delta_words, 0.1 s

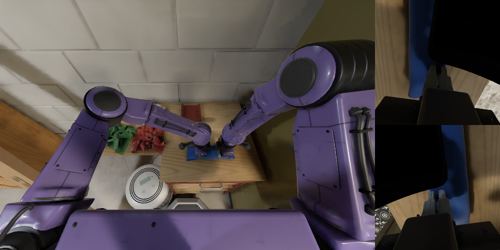R 179 644 270, -5 100 0, 1 0 100, 8. L 67 645 270, 5 100 0, 0 0 -100, 8. Base. Head 0 54. Camera 1531, 0 81 58, 100 0 0

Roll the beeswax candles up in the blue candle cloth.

R down 2 near 5 tipaway 0 open 1 L down 1 near 4 tipaway 0 open 1 B500500500 E500499
